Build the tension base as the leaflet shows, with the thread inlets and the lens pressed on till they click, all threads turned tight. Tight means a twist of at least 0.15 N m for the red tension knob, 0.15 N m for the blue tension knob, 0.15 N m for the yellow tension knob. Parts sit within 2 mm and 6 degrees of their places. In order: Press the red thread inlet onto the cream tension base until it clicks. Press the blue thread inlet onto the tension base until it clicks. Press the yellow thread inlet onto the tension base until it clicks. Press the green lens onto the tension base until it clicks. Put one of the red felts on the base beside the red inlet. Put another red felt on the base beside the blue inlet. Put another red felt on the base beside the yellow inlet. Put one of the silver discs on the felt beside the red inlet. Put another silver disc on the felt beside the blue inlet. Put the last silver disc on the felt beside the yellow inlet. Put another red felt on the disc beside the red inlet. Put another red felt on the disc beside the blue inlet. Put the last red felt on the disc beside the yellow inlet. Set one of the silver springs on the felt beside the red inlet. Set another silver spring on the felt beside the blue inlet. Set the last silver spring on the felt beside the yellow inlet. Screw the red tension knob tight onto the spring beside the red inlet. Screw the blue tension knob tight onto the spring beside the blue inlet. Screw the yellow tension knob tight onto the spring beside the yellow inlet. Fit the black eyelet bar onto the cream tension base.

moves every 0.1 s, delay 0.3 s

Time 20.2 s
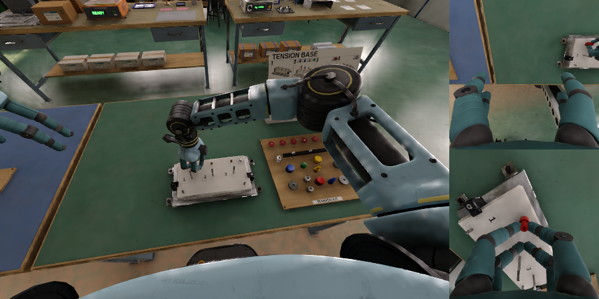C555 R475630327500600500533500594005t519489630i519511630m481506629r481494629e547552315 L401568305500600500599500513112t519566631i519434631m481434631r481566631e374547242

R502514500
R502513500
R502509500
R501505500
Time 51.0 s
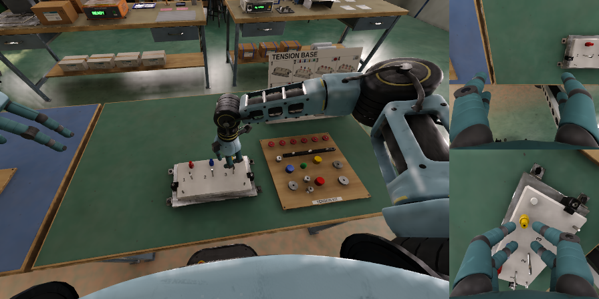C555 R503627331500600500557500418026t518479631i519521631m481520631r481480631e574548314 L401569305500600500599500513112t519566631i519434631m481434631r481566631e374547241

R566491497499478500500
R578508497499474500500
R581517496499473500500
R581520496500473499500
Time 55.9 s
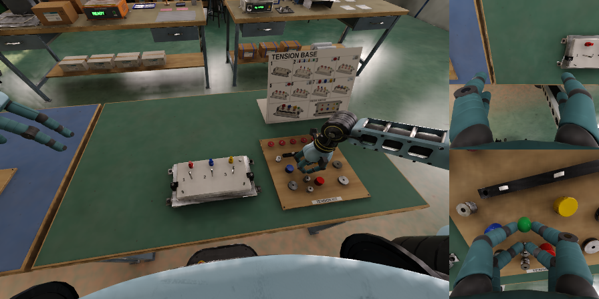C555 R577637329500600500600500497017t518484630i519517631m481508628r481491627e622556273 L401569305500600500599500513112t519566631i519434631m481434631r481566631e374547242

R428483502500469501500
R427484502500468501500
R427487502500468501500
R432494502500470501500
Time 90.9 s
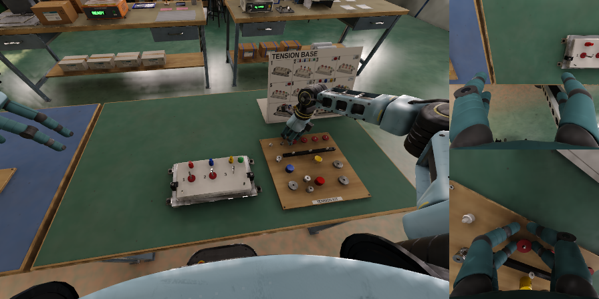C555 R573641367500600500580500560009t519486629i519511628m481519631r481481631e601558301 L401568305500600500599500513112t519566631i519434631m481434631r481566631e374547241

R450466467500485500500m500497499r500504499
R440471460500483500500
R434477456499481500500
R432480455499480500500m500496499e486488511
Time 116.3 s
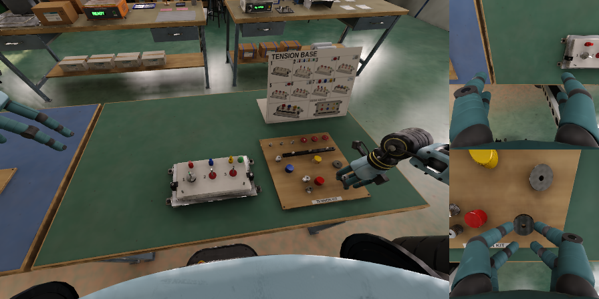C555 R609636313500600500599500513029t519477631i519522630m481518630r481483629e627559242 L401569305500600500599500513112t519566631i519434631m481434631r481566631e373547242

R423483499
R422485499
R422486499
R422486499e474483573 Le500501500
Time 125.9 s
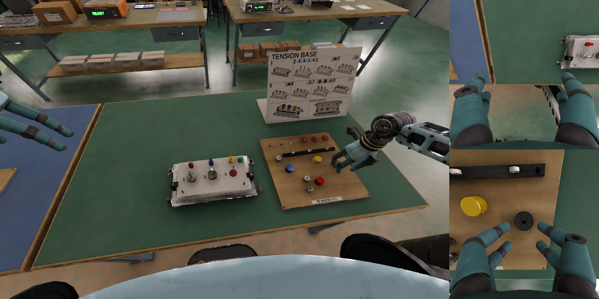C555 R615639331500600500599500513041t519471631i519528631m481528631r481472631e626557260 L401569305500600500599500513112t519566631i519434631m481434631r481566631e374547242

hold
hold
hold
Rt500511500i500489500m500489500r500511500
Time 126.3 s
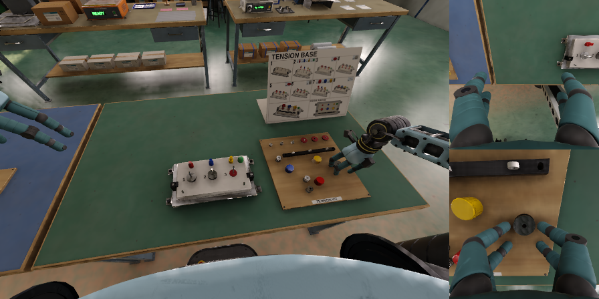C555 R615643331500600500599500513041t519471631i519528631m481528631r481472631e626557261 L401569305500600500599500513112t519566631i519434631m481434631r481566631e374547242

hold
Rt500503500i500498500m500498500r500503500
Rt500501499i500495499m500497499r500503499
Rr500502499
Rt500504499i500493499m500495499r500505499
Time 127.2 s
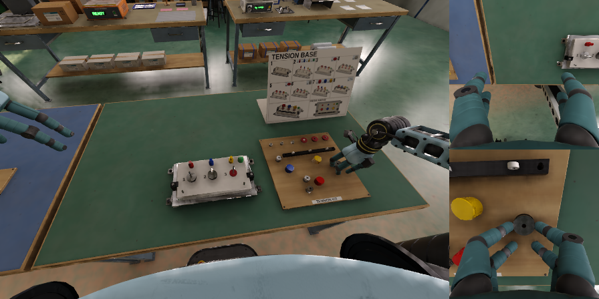C555 R615643331500600500599500513030t519477631i519523631m481519630r481482630e626557261 L401569305500600500599500513112t519566631i519434631m481434631r481566631e374547242

R500497499
R500494499
R500492499
R499493499
hold
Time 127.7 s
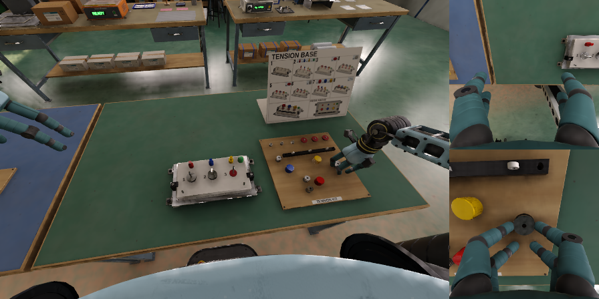C555 R615642330500600500599500513030t519477631i519523631m481517630r481484630e626557261 L401569305500600500599500513112t519566631i519434631m481434631r481566631e374547242

hold
hold
R496491499
R490482498500501500500
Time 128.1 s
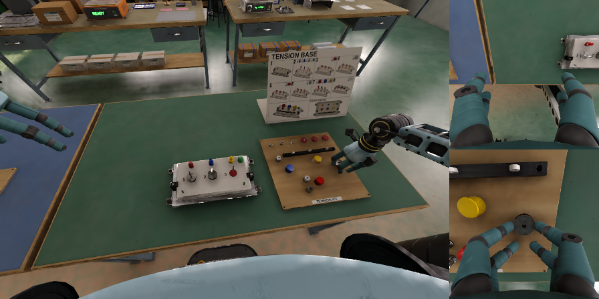C555 R614640331500600500599500513030t519477631i519523631m481517630r481484630e626557260 L401569305500600500599500513112t519566631i519434631m481434631r481566631e374547242

R473475496500503500500
R456473493500506500500
R439474491500508500500
R430476490500509500500
R425479490500510500500
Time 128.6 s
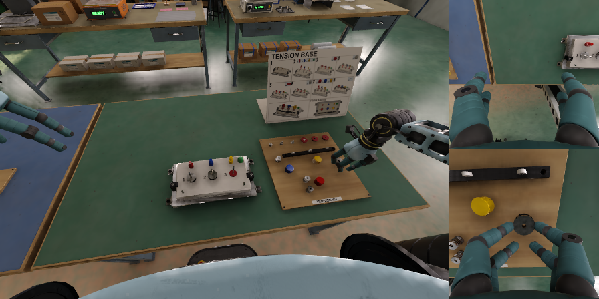C555 R611636330500600500599500512030t519477631i519523631m481517630r481484630e626556259 L401569305500600500599500513112t519566631i519434631m481434631r481566631e373547242

R423482489500510500500
R422484489499511501500
R422484489499511501500e483495546 Le500501500
R422484489499511501500e477493552
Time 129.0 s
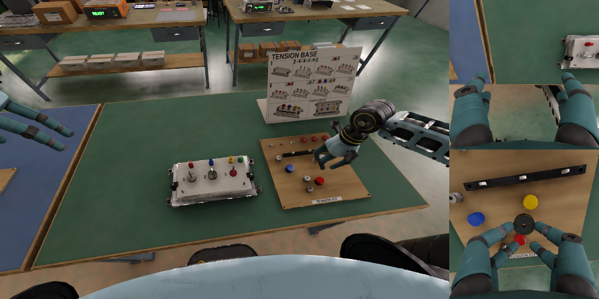C555 R588627327501600501600499502030t519477631i519523631m481517630r481484630e626556262 L401569305500600500599500513112t519566631i519434631m481434631r481566631e374547242

R422484489500510501500e469491555
R422485488500510501500e463490556
R422485488500510501500e455491556
R422486488500510501500
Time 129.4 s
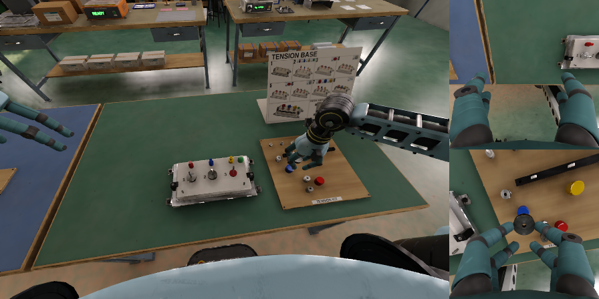C555 R561622324501600500599499488030t519477631i519523631m481517630r481484630e620555278 L401569305500600500599500513112t519566631i519434631m481434631r481566631e374547242

R422488489500510501500
R426494489500510501500
R434501490500509501500
R453509492500507501500
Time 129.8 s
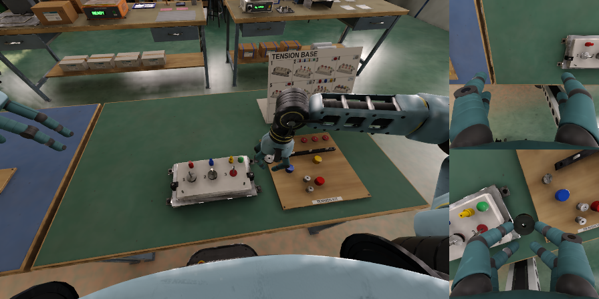C555 R533616321501600500597499476030t519477631i519523631m481517630r481484630e606551297 L401568305500600500599500513112t519566631i519434631m481434631r481566631e374547242

R472514495
R488512497500502502500
hold
hold
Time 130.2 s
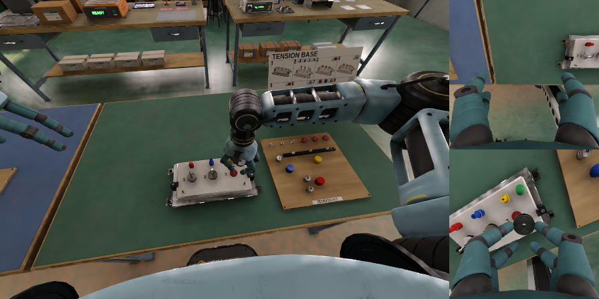C555 R511616317501600500594499466030t519477631i519523631m481517630r481484630e586551310 L401569305500600500599500513112t519566631i519434631m481434631r481566631e374547242

hold
R500500499
hold
hold
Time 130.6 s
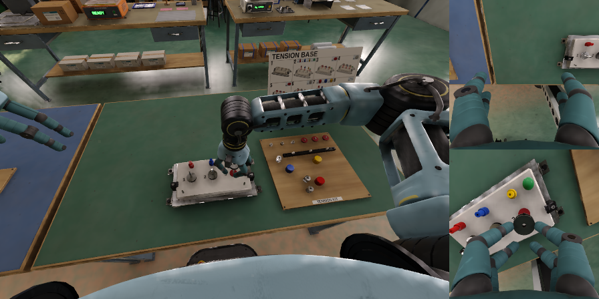C555 R507619317500600500593500465030t519477631i519523631m481517630r481484630e583553312 L401568305500600500599500512112t519566631i519434631m481434631r481566631e374547242

hold
hold
hold
hold
R502500500
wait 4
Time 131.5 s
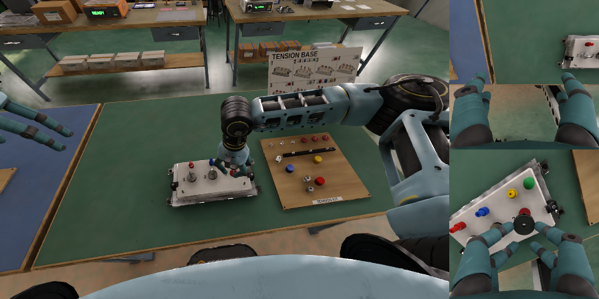C555 R507619317500600500593500465030t519477631i519523631m481517630r481484630e583553312 L401569305500600500599500513112t519566631i519434631m481434631r481566631e374547242

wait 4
R501502498
R501505498
R501507498
R501508499
R501512499
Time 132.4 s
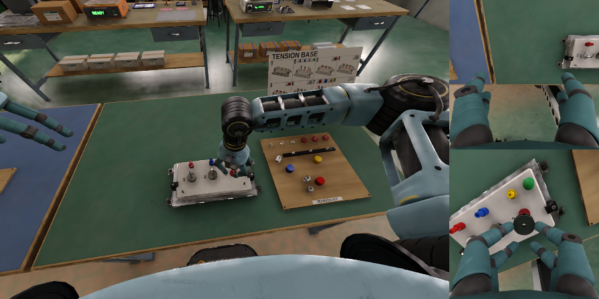C555 R507619317500600500593500464030t519477631i519523631m481517630r481484630e583553311 L401569305500600500599500513112t519566631i519434631m481434631r481566631e374547242

R501516499
R501518499
R501519499e497505501
R501518499
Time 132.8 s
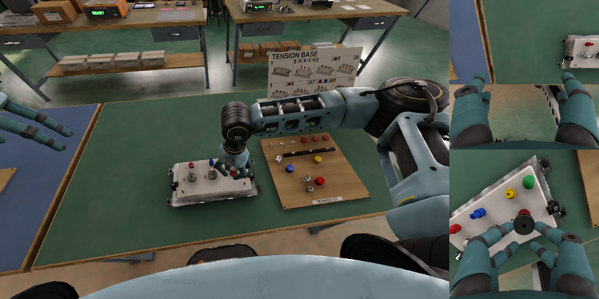C555 R507623317500600500593500465030t519477631i519523631m481517630r481484630e583555312 L401569305500600500599500513112t519566631i519434631m481434631r481566631e374547242

R501516499
R501511499
hold
hold
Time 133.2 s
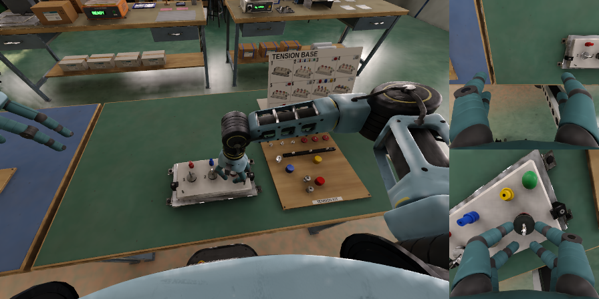C555 R507630317500600500593500464030t519477631i519523631m481517630r481484630e582557312 L401569305500600500599500513112t519566631i519434631m481434631r481566631e374547242

hold
R501497499t500502500i500495499
R501496499t500501500i500498500
R501496499t500499500i500501500m500501500r500499500
Rt500497500i500503500m500504500r500496500
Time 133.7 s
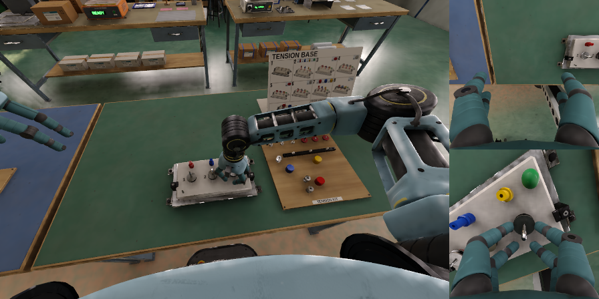C555 R507632317500600500593500464030t519477631i519523631m481517630r481484630e582558312 L401569305500600500599500513112t519566631i519434631m481434631r481566631e374547242

Rt500495500i500505500m500506500r500494500
Rt500495500i500505500m500509501r500490501
Rt500498500i500503500m500508501
R501498500r500494501
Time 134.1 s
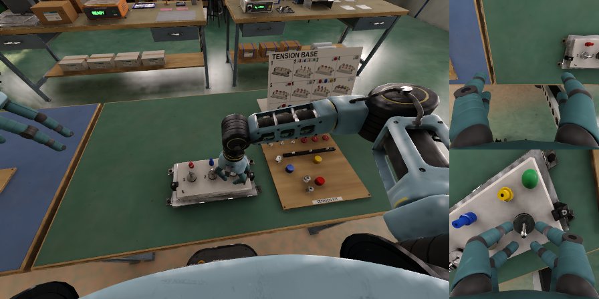C555 R507631317500600500593500464034t519475631i519525631m481519630r481482630e582558312 L401569305500600500599500513112t519566631i519434631m481434631r481566631e374547242

R501491499
R502480500r500498500
R507466503500498500500m500501500
R515458509500495500500
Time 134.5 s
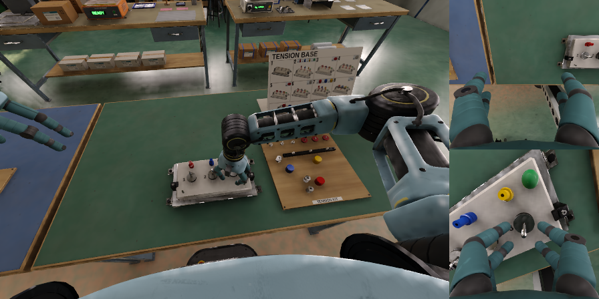C555 R507631317500600500593500464041t519472631i519529631m481527631r481473631e582558312 L401569305500600500599500513112t519566631i519434631m481434631r481566631e374547242

R533466520500488500500
R550481531500482500500
R561495538500478500500
R565503541500477499500
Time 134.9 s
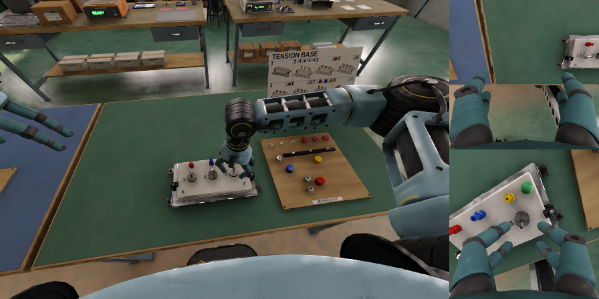C555 R510619319500600500595500468041t519472631i519529631m481528631r481472631e585553311 L401569305500600500599500513112t519566631i519434631m481434631r481566631e374547242

R565508541500477499500
R565510541500477499500e528502477
R565511541500477499500e520501482
R565510542501476499500
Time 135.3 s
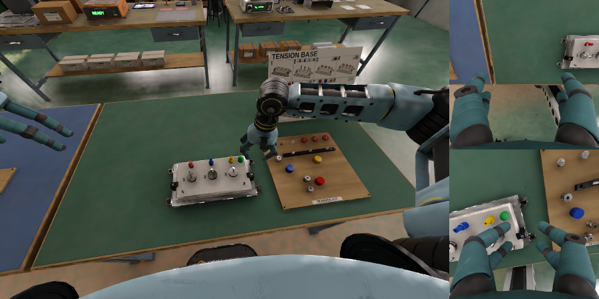C555 R530617332499600500600501494041t519472631i519529631m481528631r481472631e599552303 L401568305500600500599500513112t519566631i519434631m481434631r481566631e374547242

R565511542501476500500
R565511542501476500500
R565513541501477499500
R563516540501478499500
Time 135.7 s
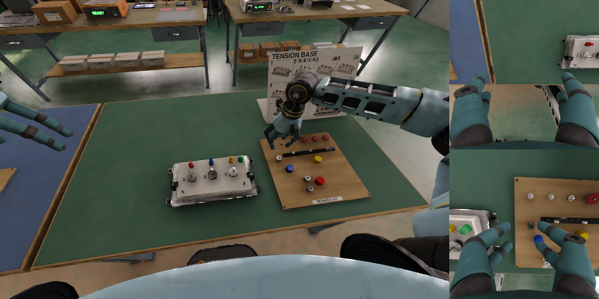C555 R553620347500600499598501522041t519472631i519529631m481528631r481472631e608553295 L401568305500600500599500513112t519566631i519434631m481434631r481566631e374547242

R557522536501480499500
R548527530501483499500
R531528520502488499500
R516525510
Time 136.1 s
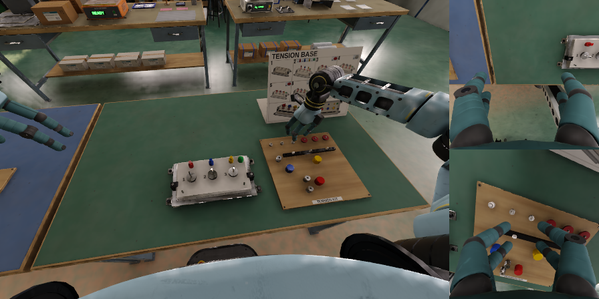C555 R576625362499600499588501548041t519472631i519529631m481528631r481472631e609555294 L401568305500600500599500513112t519566631i519434631m481434631r481566631e374547242

R505516503
hold
hold
hold
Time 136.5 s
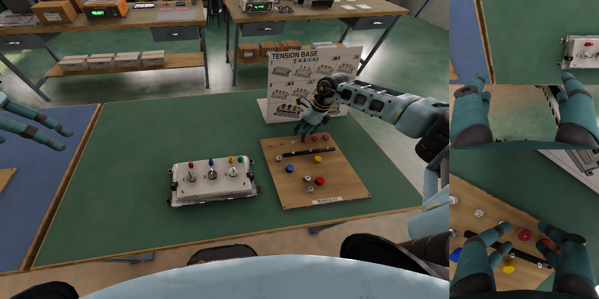C555 R586635368499600500580501559041t519472631i519529631m481528631r481472631e606559296 L401568305500600500599500513112t519566631i519434631m481434631r481566631e374547242

hold
hold
hold
R499499499
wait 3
R499506499i500499499
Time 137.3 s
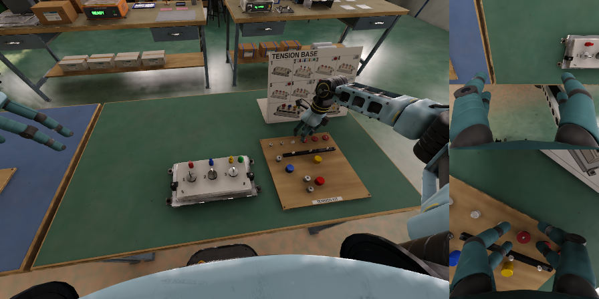C555 R586636369500600500580500559041t519472631i519529631m481528631r481472631e606560297 L401568305500600500599500513112t519566631i519434631m481434631r481566631e374547242

R499511499t500504499i500493498m500495499r500505499
R499515499t500503500i500497500m500497500r500503500
R499514499t500504499i500494499m500494499r500506499
R500510499t500499501i500501501m500501501r500499501
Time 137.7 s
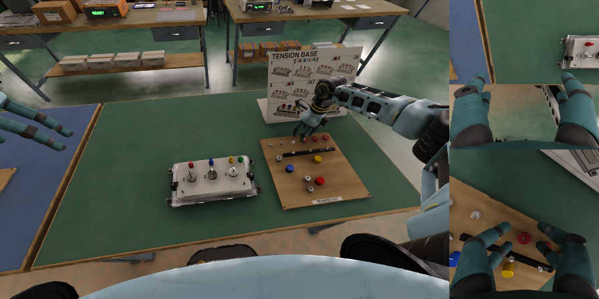C555 R586637369500600500580500559040t519472631i519528631m481528631r481472631e606560297 L401568305500600500599500513112t519566631i519434631m481434631r481566631e374547242

R500504499t500504499i500494499m500494499r500506499
R500500499500500500500t500500501i500502501m500501501r500499501
R500499499
hold
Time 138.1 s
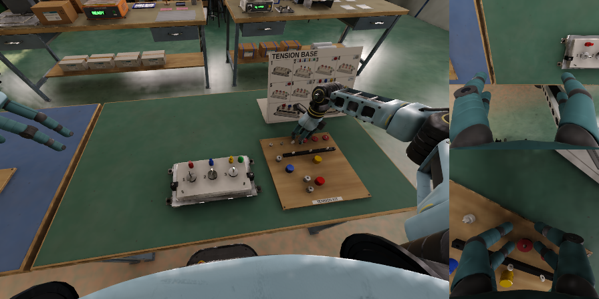C555 R586641369500600500580500559033t519475631i519524631m481524630r481476631e604562298 L401568305500600500599500513112t519566631i519434631m481434631r481566631e374547242

Rt500505500i500495500m500496500r500504500
Ri500495500m500495500r500505500
Rt500506500i500495500m500495500r500505500
Rt500502499i500497499m500497499r500503499
Rt500505499i500492498m500492498r500508498
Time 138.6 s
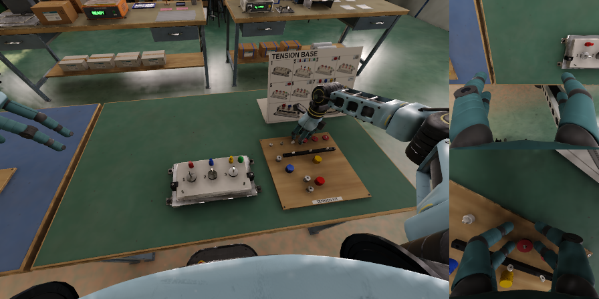C555 R586642369500600500580500559029t519478631i519523631m481522631r481477631e604562298 L401568305500600500599500513112t519566631i519434631m481434631r481566631e374547242

Rt500505498i500491497m500490497r500510497
R500498499t500505498i500491497m500490497r500510497
R499489498t500498501i500503501m500499500r500501500
R495479497500499500500e503490498
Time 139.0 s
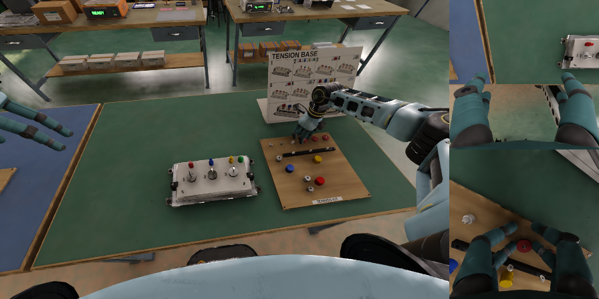C555 R586642369500600500580500559017t519483630i519516630m481519631r481481631e604562298 L401568305500600500599500513112t519566631i519434631m481434631r481566631e374547242

R478471490500497500500e505484496
R459469481500494500500m500497500r500502500
R441472473500491500500r500503500
R432477469499490500500m500496500
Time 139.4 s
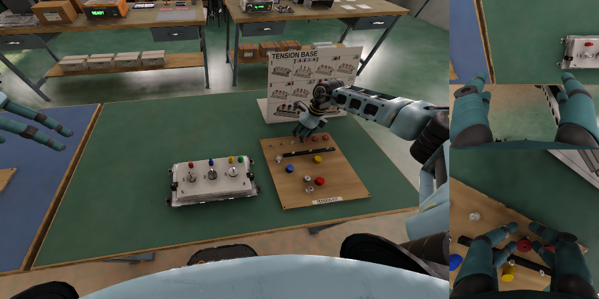C555 R584637368500600500580500560016t519483631i519516630m481520631r481480631e605561297 L401568305500600500599500513112t519566631i519434631m481434631r481566631e374547242

R426481467499489500500
R424484467499489501500r500504499
R424486466499489501500m500496499
R424487465499489501500e472494522
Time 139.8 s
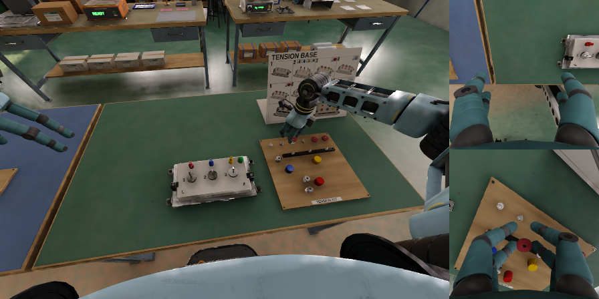C555 R564629360501600501573499568019t519482631i519517631m481520632r481480632e606557297 L401569305500600500599500513112t519566631i519434631m481434631r481566631e374547242

R424488465500489501500r500505499e466494524
R423488465500489501500m500495498e460493524
R424488465499489501500
R424488466499489500500r500505498
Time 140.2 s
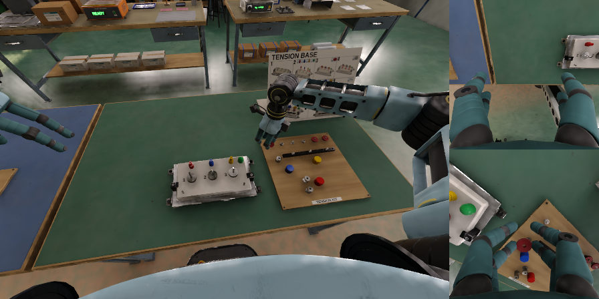C555 R537624348501600500564499577019t519482631i519517631m481519632r481480632e600555302 L401569305500600500599500513112t519566631i519434631m481434631r481566631e374547242

R424488466499489501500m500495498r500506498
R424489466500489501500
R424491465500489501500m500494498r500506498
R425493465500489501500
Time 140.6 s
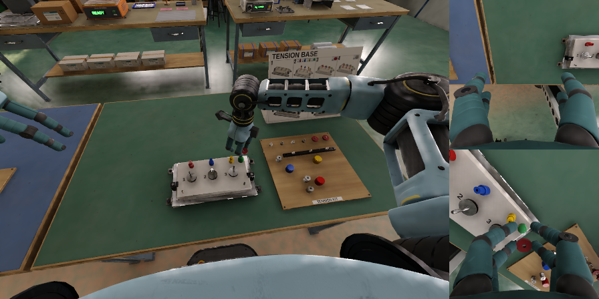C555 R510619337501600500553499585019t519482631i519517631m481519631r481481632e585552311 L401568305500600500599500513112t519566631i519434631m481434631r481566631e374547242

R428497467500489501500r500507498
R436503470500490501500
R453510478500493501500m500493498
R472515486500496502500
